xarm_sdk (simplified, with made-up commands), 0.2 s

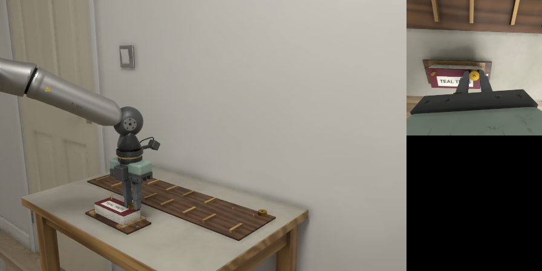R 491 103 54, 0 0 -100, 11 -99 0, 23. Base. Camera -134 -690 466, 74 64 -22, 65 -76 -1
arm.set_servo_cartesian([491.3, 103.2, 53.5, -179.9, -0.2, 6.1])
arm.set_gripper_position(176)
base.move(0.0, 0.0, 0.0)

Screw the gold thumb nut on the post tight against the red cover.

arm.set_servo_cartesian([491.2, 103.3, 52.6, -179.9, -0.1, -13.4])
arm.set_gripper_position(3)
base.move(0.0, 0.1, 0.0)
